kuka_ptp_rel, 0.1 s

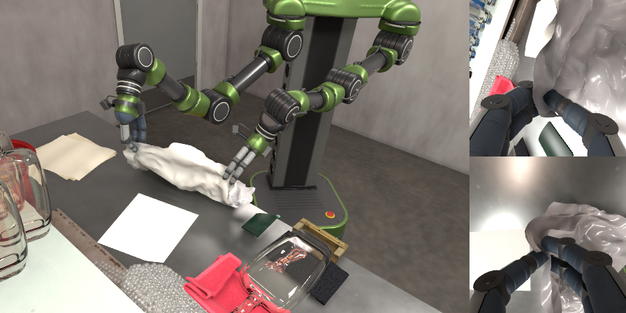R joints 53 57 77 24 -99 162, 523 -717 892, 4 8 -100, -93 37 -1, 0, tips 0 -6 146, 12 2 147, -12 1 147. L joints -49 74 27 15 -82 17, 623 -458 855, 54 -63 -55, -64 11 -76, 0, tips 0 4 146, 12 -4 148, -12 -5 147. Torso joints 335. Camera 1350 -570 1403, -83 13 -55, 11 99 7

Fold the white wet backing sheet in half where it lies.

R: PTP_REL {A1 -0.39, A2 -0.36, A3 0.78, A4 -0.21, A5 -0.28, A6 0.42}
R: GRIP(0.3)
R: SET_thumb({thumb_x 0.0, thumb_y 0.0, thumb_z 1.0})
R: SET_index({index_x 0.0, index_y 1.0, index_z 0.0})
R: SET_middle({middle_x 0.0, middle_y 1.0, middle_z 0.0})
L: PTP_REL {A1 0.00, A2 -0.03, A3 0.07, A4 0.00, A5 -0.03, A6 0.01}
L: SET_thumb({thumb_x 0.0, thumb_y 1.1, thumb_z 1.0})
L: SET_index({index_x 0.0, index_y -1.0, index_z 1.0})
L: SET_middle({middle_x 0.0, middle_y -1.0, middle_z 1.0})
